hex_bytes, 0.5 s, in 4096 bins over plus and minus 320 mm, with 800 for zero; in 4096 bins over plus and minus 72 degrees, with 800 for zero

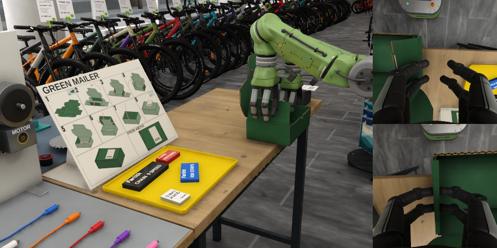R 365 459 1384, -1 100 0, -54 0 -84, 5, tips 18 -7 129, 18 14 130, -18 14 129, -18 -7 129. L 226 384 1147, 0 100 0, -51 0 -86, 35, tips 19 32 147, 18 -19 145, -18 -19 145, -18 19 145. Base. Camera 1341, -1 34 94, 100 4 0

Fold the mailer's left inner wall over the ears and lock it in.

800800800800800800FFF8008008008008008008008008008008008008006FC87480080080055080085F7FF80072980B80073280B8008B6809800800800
